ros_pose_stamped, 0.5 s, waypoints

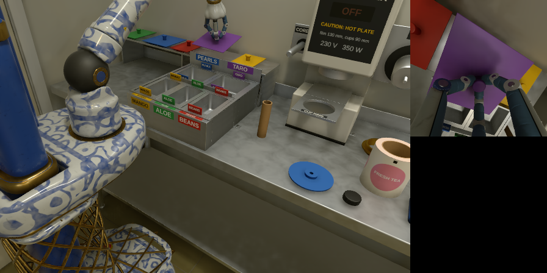R 720 6 1101, 27 0 -96, 0 -100 0, 12, tips 0 -14 144, 12 7 145, -11 7 145. Base. Camera -368 -646 1425, 70 44 -56, 56 -83 5
pose: {position: {x: 0.7205, y: 0.0060, z: 1.1006}, orientation: {x: -0.991, y: 0.002, z: -0.135, w: 0.001}}
gripper: {position: 0.0118}
thumb: {thumb_x: 0.0000, thumb_y: -0.0144, thumb_z: 0.1444}
index: {index_x: 0.0125, index_y: 0.0068, index_z: 0.1452}
middle: {middle_x: -0.0109, middle_y: 0.0073, middle_z: 0.1450}
base: {forward: 0.0000, left: 0.0000, turn_left: 0.000}

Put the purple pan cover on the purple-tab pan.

pose: {position: {x: 0.6377, y: -0.0737, z: 1.0848}, orientation: {x: -0.994, y: -0.031, z: -0.100, w: -0.008}}
gripper: {position: 0.0132}
thumb: {thumb_x: 0.0000, thumb_y: 0.0066, thumb_z: 0.1321}
index: {index_x: -0.0167, index_y: -0.0091, index_z: 0.1232}
middle: {middle_x: 0.0162, middle_y: -0.0097, middle_z: 0.1230}
base: {forward: 0.0001, left: 0.0000, turn_left: 0.000}
